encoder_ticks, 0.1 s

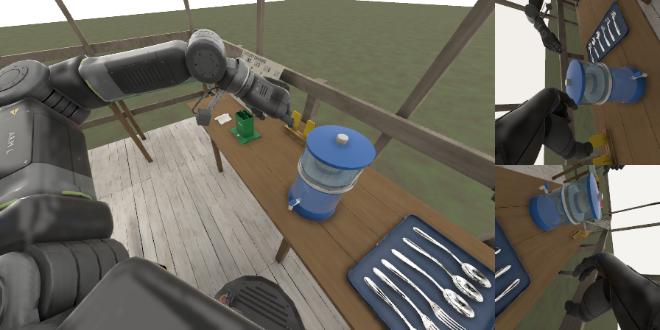R joints 100 91 -82 114 102 -54 -57, 450 -389 272, 53 -21 -82, 37 93 1, 44, tips 15 17 124, 24 76 125, 6 76 125, -10 41 66, -21 39 59. L joints 117 57 -95 116 105 -46 -48, 475 123 322, 61 -6 -79, 9 100 -1, 44, tips 15 -6 124, 15 -87 125, 6 -44 74, -10 -40 65, -22 -40 59. Torso joints 267. Base. Head 24 45. Camera 96 32 575, 60 29 -75, 40 -91 -3
3187,3082,1113,3349,3212,1431,1397,44,15,17,124,24,76,125,6,76,125,-10,41,66,-21,39,59,3376,2696,964,3364,3238,1522,1505,44,15,-6,124,15,-87,125,6,-44,74,-10,-40,65,-22,-40,59,267,0,0,2048,2320,2560

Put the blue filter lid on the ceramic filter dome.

3187,3082,1113,3349,3211,1432,1397,44,15,17,124,24,76,125,6,76,125,-10,40,66,-21,39,59,3375,2797,946,3399,3236,1506,1485,44,15,-7,124,15,-87,125,6,-44,74,-10,-40,66,-22,-39,60,268,0,0,2048,2320,2560
